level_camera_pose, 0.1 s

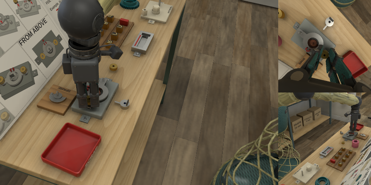R -86 507 453, 1 100 0, 13 0 -99, 21. Camera 567, 6 73 68, 100 -8 0
R478627363501600500513500401021

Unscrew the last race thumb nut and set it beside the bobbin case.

R479626363501600500513500401000
